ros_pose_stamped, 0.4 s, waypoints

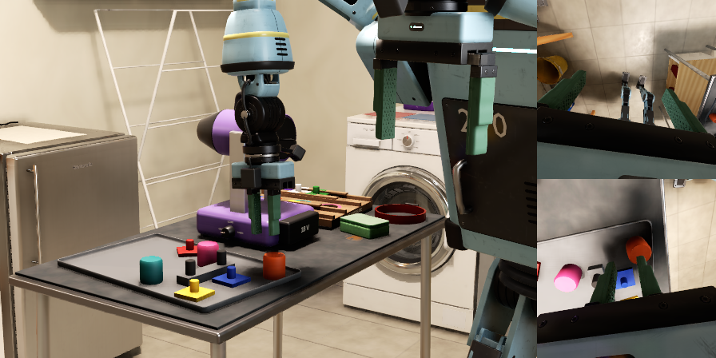R 263 -400 90, 3 12 -99, -26 96 11, 30. L 526 215 360, 0 0 -100, 0 -100 0, 110. Base. Camera 1165 781 483, -60 -78 -20, -79 61 0
right_pose: {position: {x: 0.2627, y: -0.4001, z: 0.0897}, orientation: {x: -0.129, y: 0.990, z: 0.057, w: 0.023}}
right_gripper: {position: 0.0296}
left_pose: {position: {x: 0.5259, y: 0.2149, z: 0.3595}, orientation: {x: 1.000, y: 0.001, z: 0.002, w: 0.000}}
left_gripper: {position: 0.1100}
base: {forward: 0.0000, left: 0.0000, turn_left: 0.000}

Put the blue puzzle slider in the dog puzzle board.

right_pose: {position: {x: 0.3283, y: -0.3998, z: 0.0788}, orientation: {x: -0.115, y: 0.991, z: 0.012, w: 0.066}}
base: {forward: 0.0000, left: 0.0001, turn_left: 0.000}
